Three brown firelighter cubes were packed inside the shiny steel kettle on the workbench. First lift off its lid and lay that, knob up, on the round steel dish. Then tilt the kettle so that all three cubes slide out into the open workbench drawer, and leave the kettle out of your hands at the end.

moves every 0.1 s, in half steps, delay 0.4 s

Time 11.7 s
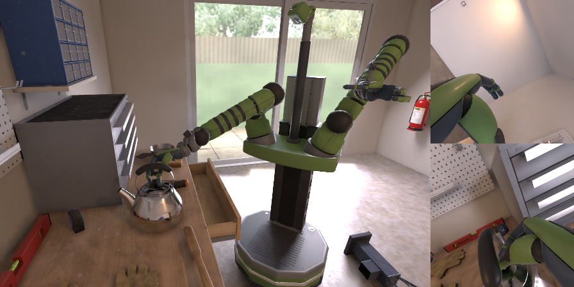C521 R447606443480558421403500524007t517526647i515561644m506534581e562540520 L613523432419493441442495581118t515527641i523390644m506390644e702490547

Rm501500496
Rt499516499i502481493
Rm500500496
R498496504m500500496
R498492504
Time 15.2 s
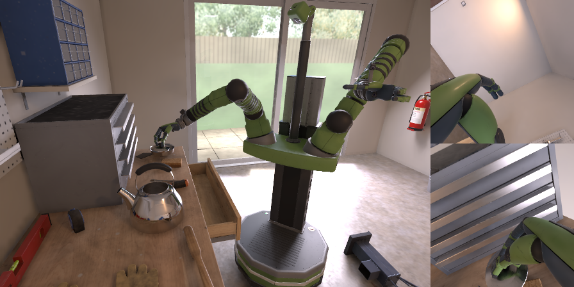C521 R429610550480558421403500525005t516528647i514561644m507535574e521538528 L613523432419493442442495581118t515527641i523390644m506390644e702490547

R485524604e406532565
R487528594e416526567
R489526580e430506569
R492518562e449490561
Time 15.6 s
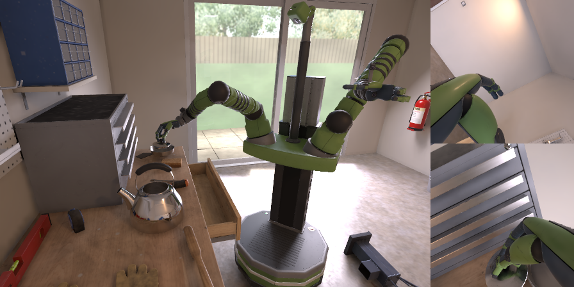C521 R425613572480558421403500524005t516528647i514561644m507535574e501541538 L613523432419493442442495581118t515527641i523390644m506390644e702490547

R495510539e469486543
R499504519e486490522
hold
hold
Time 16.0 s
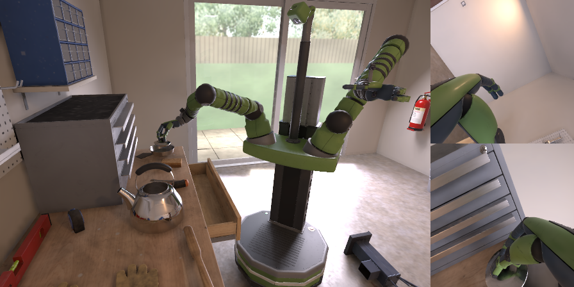C521 R423617588480558421403500524005t516528647i514561644m507535574e486545550 L613523432419493442442495581118t515527641i523390644m506390644e702490547

hold
hold
hold
R504498502
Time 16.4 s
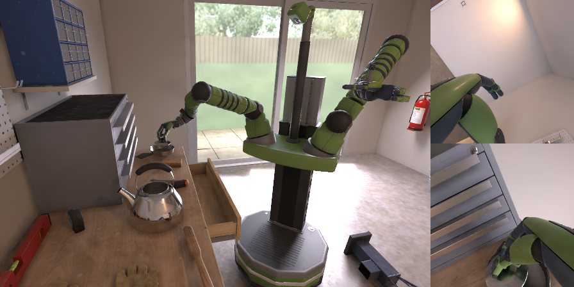C521 R422619593480557421403500524005t516528647i514561644m507535574e482544555 L613523432419493441442495581118t515527641i523390644m506390644e702490547

hold
hold
R502498501
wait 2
R501504503
R498514506
R494530508
R491544511
R491550511
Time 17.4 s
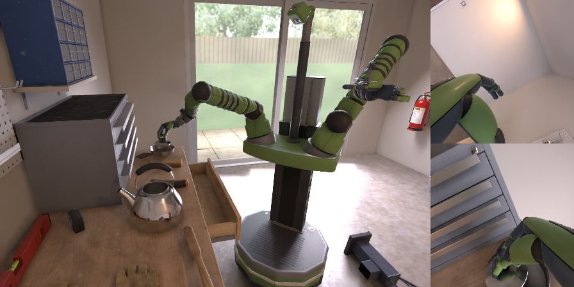C521 R422619593480558421403500524005t516528647i514561644m507535574e483543555 L613523432419493441442495581118t515527641i523390644m506390644e702490547

R491550511e474526522
R494540508e479510524
R498532506e484498524
R499520502
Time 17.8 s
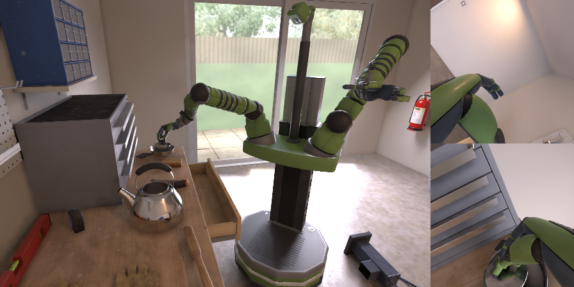C521 R421623594480558421403500524005t516528647i514561644m507535574e480546557 L613523432419493442442495581118t515527641i523390644m506390644e702490547

R501512503t499512499i502486495m500500497
R502506501t500504500i501495499m500500499
Rt500499500i500501500m500499500
Rt500498500m500499500
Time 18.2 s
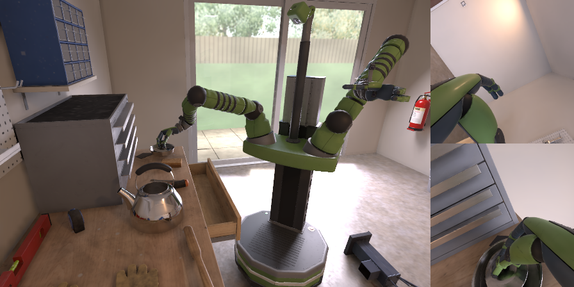C521 R420631595480557420403500524005t516528647i514561644m507535574e476549561 L613523432419493442442495581118t515527641i523390644m506390644e702490547

Rt499498500i500501499
Rt499497500i500502499m500500499
Rt499492500i500505499m501500500
Rt498488500i500507500m500500503
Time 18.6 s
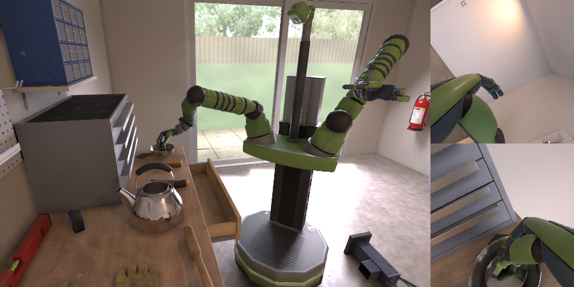C521 R420633595480557421403500524006t517527647i515563645m506535574e476549562 L613523432419493442442495581118t515527641i523390644m506390644e702490547

Rt498491500i500504500m500499504
Ri501499500m500499504
Rm500500503
Rm500500503
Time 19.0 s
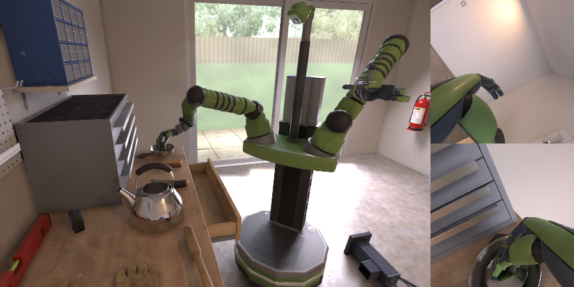C521 R420633595480558421403500524012t517523647i515565644m506535575e476549562 L613523432419493442442495581118t515527641i523390644m506390644e702490547

Ri500499500
hold
hold
R503488508 L490502502501502498500
R505478513 L475506503502502496500
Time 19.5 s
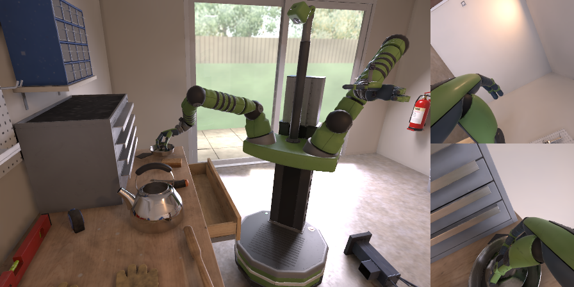C521 R420633595480558421403500524020t516515647i515567644m506533579e476549562 L613523432419493441442495581118t515527641i523390644m506390644e702490547

R507458525 L447514502503506493500
R508440534 L423522503504508491500
R512424540498502499500e509452519 L400530502507512488500
R515416537497502497500e515448515 L384534504508512486500
R519420517492506492500e527444503 L375538504509514484500
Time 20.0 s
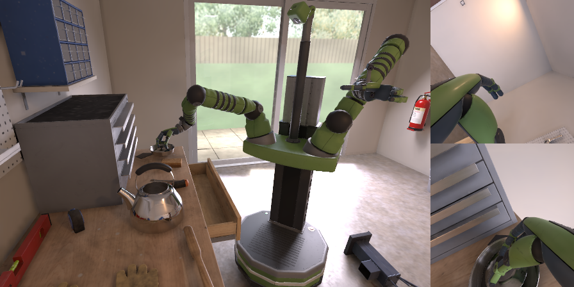C521 R420632596480558421403500524020t516515647i515567644m506533579e476549562 L611524432419494442442495581118t515527641i523390644m506390644e701489546

R521430491488512488500e540440486 L370538505507514483500
R523446460482518482500e559436468 L370540505507516483500
R524456436477522477500e575436455 L370540505508516482500
R527464420474524474500e589436448 L370542506510514482500
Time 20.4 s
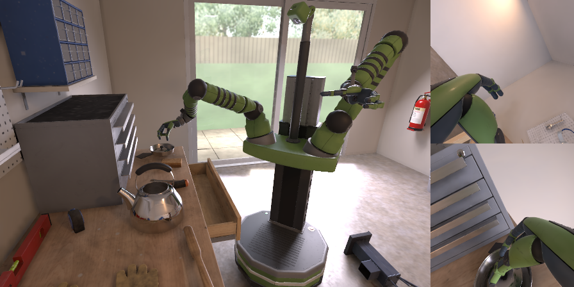C521 R422619602480557420403501525020t516515647i515567644m506533579e477541565 L593530433415503447447496585118t515527641i523390644m506390644e693487538

R527466414473526471500e598436447 L369542508510514482500
R528466412473526471500e603438450 L368542510510516482500
R529468410473526471500e610440455 L368544510508516482500
R529468410473526471500e614444461 L368544510508516482500
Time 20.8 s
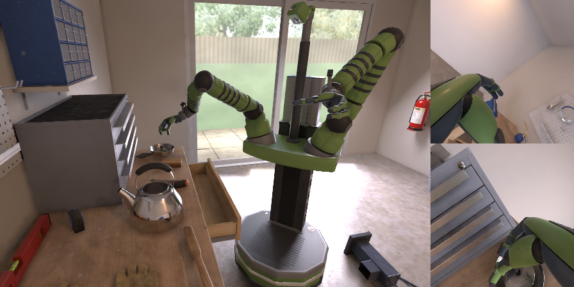C521 R425610597477552417406512533020t516515647i515567644m506533579e486531560 L573536434412512454454497589118t515527641i523390644m506390644e679485526

R529468410473528471500e618446467 L370544511508516482500
R529466410473528471500e619448474 L372544512510516482500
R529466408473528471500 L371544514510516482500
R529466408473526471500 L373546514510516482500
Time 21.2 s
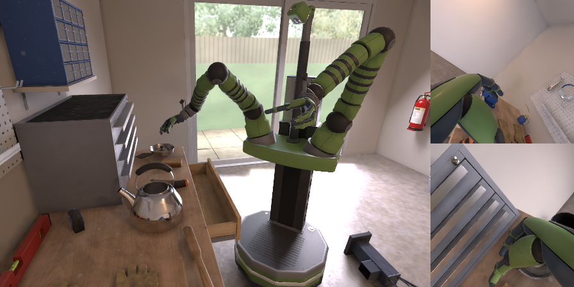C521 R429604580471541413417535544020t516515647i515567644m506533579e502520552 L547546436410526464462497593118t515527641i523390644m506390644e664485516

R529466408473526471500 L370546515508516482500
R529466410473526471500 L372546516508516482500
R529466408473526471500 L371546518508516480500
R528466408473528471500 L371548518510516480500
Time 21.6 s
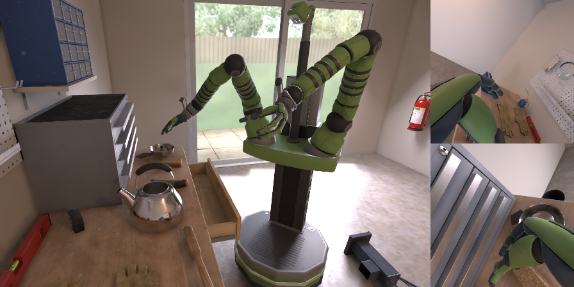C521 R433598564463532413433556549020t516515647i515567644m506533579e522511547 L525554439411537474471496595118t515527641i523390644m506390644e647488509

R528466406473528471500 L369548519510516480500
R528466408473528471500 L373552519510516482500
R529466408473526471500 L380554517507516483500
R529466408473526471500 L397554513505512487500
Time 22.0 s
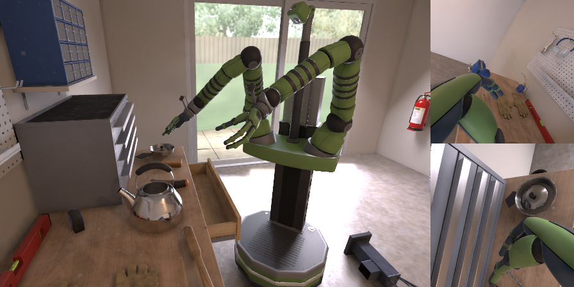C521 R436593550456526414449571548020t516515647i515567644m506533579e540503549 L506562442413547483478494597118t515527641i523390644m506390644e629494505

R529466408472526473500 L416552509504508491500
R527468414476524475500 L442542504
R526470422477522477500 L464532502
R520474441484516482500 L483516499
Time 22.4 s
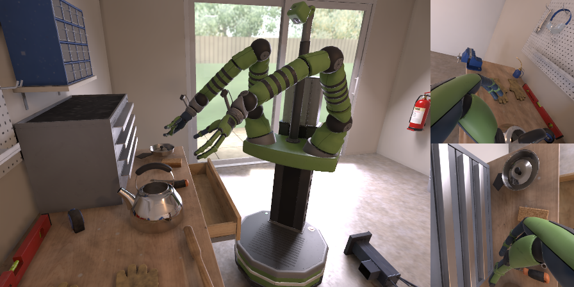C521 R440588535446520418469585542020t516515647i515567644m506533579e552494559 L484572445418557494486491599118t515527641i523390644m506390644e611503503

R514480460488512488500 L496506500
R508488480
hold
R505498498499500497500
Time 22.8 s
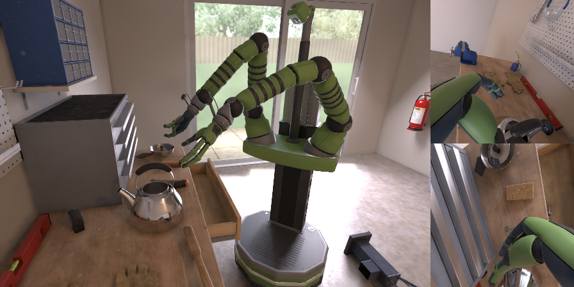C521 R443582519436517425490595530020t516515647i515567644m506533579e552487573 L472580447421561498490489599118t515527641i523390644m506390644e600513501

hold
hold
R502498501
hold
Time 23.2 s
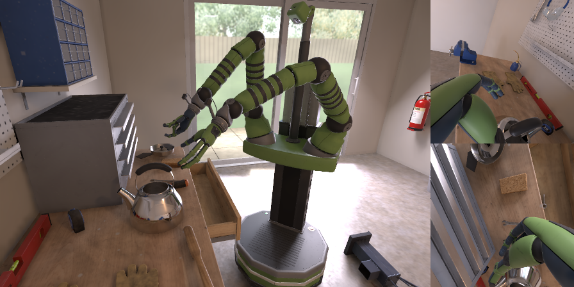C521 R444580515434517427494596527020t516515647i515567644m506533579e549484580 L471581447421561498490489599118t515527641i523390644m506390644e599513501

hold
hold
hold
L504496502
hold
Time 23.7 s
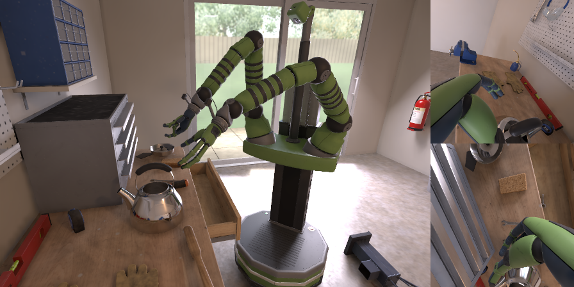C521 R444580515434517427495596527020t516515647i515567644m506533579e547484582 L471581447421561498489489599118t515527641i523390644m506390644e599513501

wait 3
L504498502t514489504i501491497m500496500
Lt554456500i501481493m500482499
Lt573416481i503461480m499460493
Lt552389455i503460474m498452484
Lt501394444i502472479m498462481
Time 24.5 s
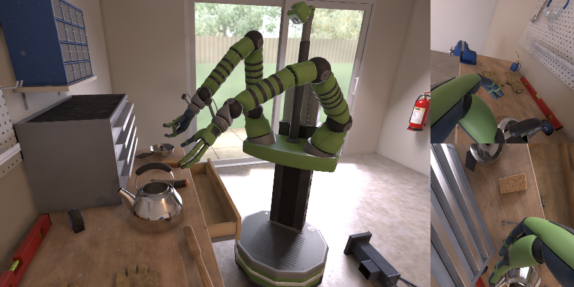C521 R444580515434517427495596527020t516515647i515567644m506533579e547484582 L471581447421561498489489599118t515527641i523390644m506390644e600513501

Lt473431461i501488489m499478484
Lt481475487i500495495m500493493
Lt491494499i499508506m500503502
Lt500501502i497538518m500528516
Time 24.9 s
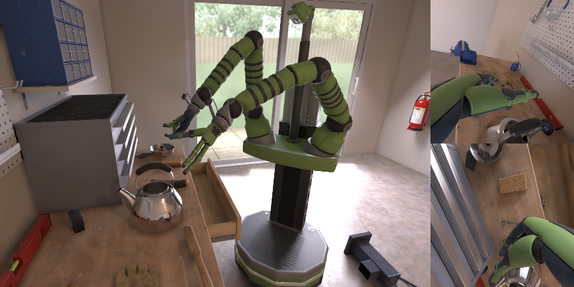C521 R444580515434517427495596527020t516515647i515567644m506533579e547484582 L471581447421561498489489599083t592449624i526352626m505350637e600513501

Lt501502502i496562513m500559517
Lt505506504i497562498m500569503
Lt501503503i499541491m500555490
Lm500528489
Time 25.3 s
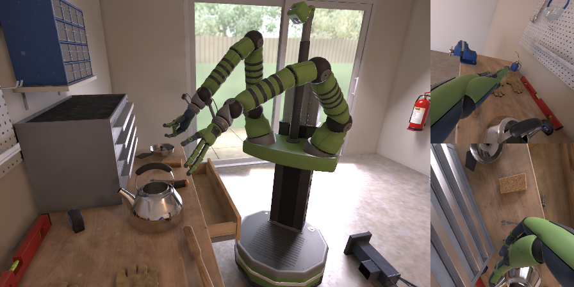C521 R444580515434517427495596527020t516515647i515567644m506533579e547484582 L471581447421561498489489599029t571383588i526345619m504333625e600513501

Lt500501500i500507498
hold
hold
R504500502
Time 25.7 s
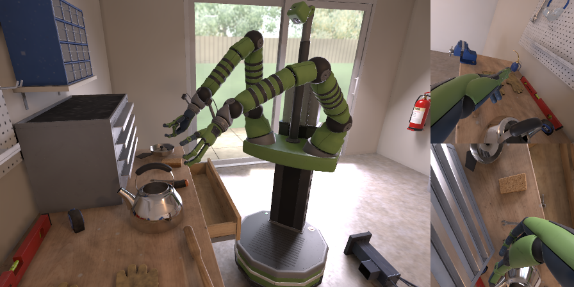C521 R444580515434517427495596527020t516515647i515567644m506533579e547484582 L471581447421561498490489599000t573387591i523416623m504411631e600513501

R504506502502500501500
R505516504505500498500
R505528504508500497500
R507538505509500493500
R508546506511500494500
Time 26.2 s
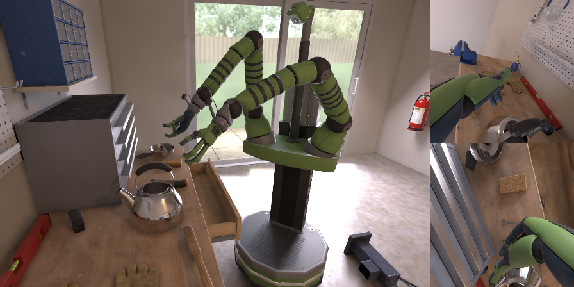C521 R444580515434517427495596527020t516515647i515567644m506533579e547484582 L471581447421561498489489599000t573388591i523420622m504416629e600513501

R510552506512500492500
R510556508514500493500
R510556508514500493500e446510504
R510556508514500493500e440510510
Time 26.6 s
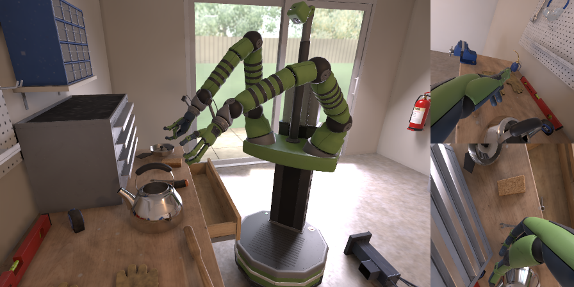C521 R445585515435521427497595530020t516515647i515567644m506533579e545485581 L471581447421561498489489599000t573388591i523420622m504416629e600513501

R510550506513500495500e435510516
R507544505510500498500e434510518
R506536502507498499500e438512518
R503528499506498502500e442512519
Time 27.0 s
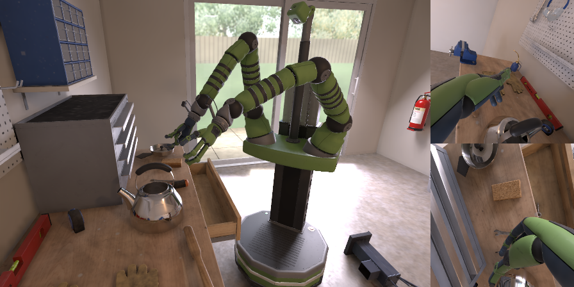C521 R446595516436529429501593537020t516515647i515567644m506533579e539486580 L471581447421561498489489599000t573388591i523420622m504416629e600513501

R500518496503498503500e447512519
R497506492500498506500e452512521 L504496502
R496496490496498509500e456510523
R493486486494500510500e461510527
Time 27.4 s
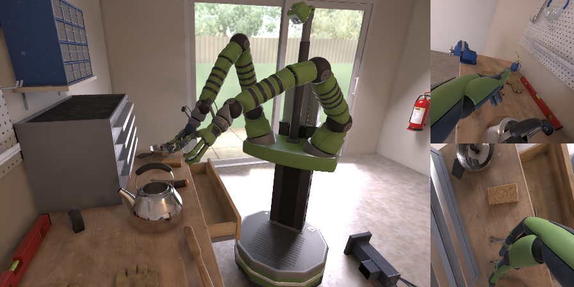C521 R447603517436535431503590543020t516515647i515567644m506533579e528487583 L471581447421561498489489599000t573388591i523420622m504416629e600513501

R492478484491500511500e464508528
R490470483490500513500e469508528
R490464483488498512500e474504526
R491464485488498512500e479504524
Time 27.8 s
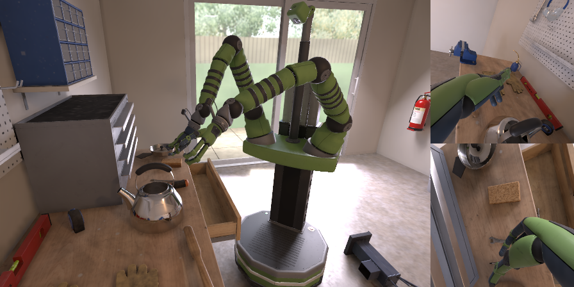C521 R446605516436534431501590544020t516515647i515567644m506533579e520489587 L471581447421561498489489599000t573388591i523420622m504416629e600513501

R493464486488498512500e482504523
R494466489489500511500e485504520
R496470490492500510500e488502514
R496476494493500506500
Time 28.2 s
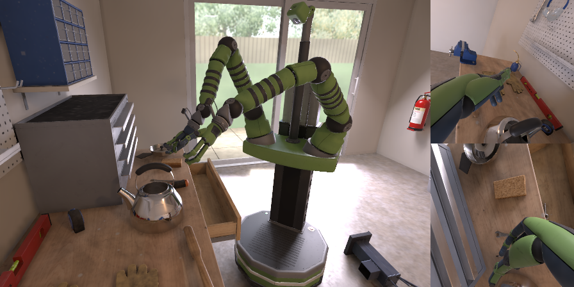C521 R444601513434526429494592539020t516515647i515567644m506533579e515490592 L471580447421561498489489599000t573388591i523420622m504416629e600513501

R500484496496500505500
R501490498
hold
hold
